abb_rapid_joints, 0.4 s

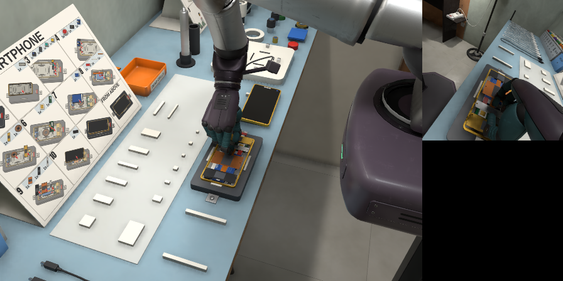R joints 4 79 -40 92 -108 -79 14, 379 -134 17, -19 1 -98, 4 100 0, 7, tips 17 31 106, 18 61 108, 7 45 64, -10 42 58, -22 41 52. Torso joints 855. Camera 189 556 674, 25 -71 -66, -94 -34 1
MoveAbsJ [3.8,79.4,-40.3,91.8,-108.0,-79.4,13.7], vmax, fine, tool0;
g_MoveTo 7.0;
Set_thumb [17.2,30.9,106.0];
Set_index [17.9,61.3,107.9];
Set_middle [6.6,44.5,64.3];
Set_ring [-10.3,41.6,57.6];
Set_little [-21.7,40.7,52.1];
Set_torso [854.7];

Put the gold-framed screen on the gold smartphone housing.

MoveAbsJ [3.4,77.8,-41.2,93.6,-107.7,-78.3,11.9], vmax, fine, tool0;
g_MoveTo 7.4;
Set_thumb [17.2,30.8,106.2];
Set_index [17.9,63.0,107.9];
Set_middle [6.6,44.0,67.3];
Set_ring [-10.3,41.6,59.6];
Set_little [-21.7,40.2,54.6];
